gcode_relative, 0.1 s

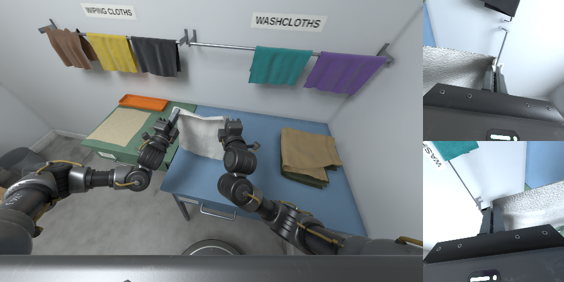R 569 -55 1085, 99 13 -9, -10 9 -99, 3. L 611 140 1082, 92 -34 21, -20 7 98, 3. Base. Head 0 50. Camera 125 1 1486, 64 0 -77, 0 -100 0

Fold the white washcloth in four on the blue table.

T1 G91 G1 X7.4 Y-1.8 Z-7.4 A-0.1 B1.7 C-0.4 S4.5
T2 G91 G1 X8.0 Y-1.7 Z-7.3 A0.5 B1.9 C0.6 S0.0
